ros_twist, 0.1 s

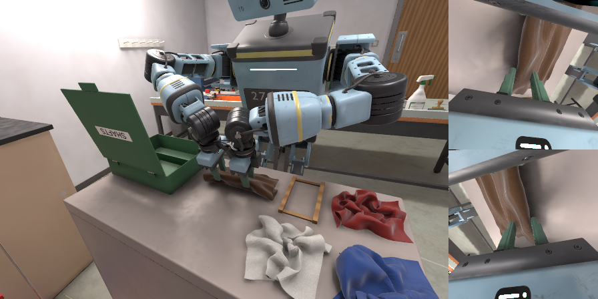R 444 -81 48, -32 1 -95, 95 0 -32, 32. L 441 21 49, -29 0 -96, -96 0 29, 32. Base. Camera 946 226 420, -78 -44 -44, -47 88 -5

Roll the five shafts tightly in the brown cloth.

right_twist: {linear: {x: 0.036, y: -0.002, z: 0.052}, angular: {x: 0.00, y: 0.00, z: 0.00}}
right_gripper: {position: 0.032}
left_twist: {linear: {x: 0.035, y: -0.008, z: 0.041}, angular: {x: 0.00, y: 0.00, z: 0.00}}
left_gripper: {position: 0.032}
cmd_vel: {linear: {x: 0.000, y: 0.000}, angular: {z: 0.00}}
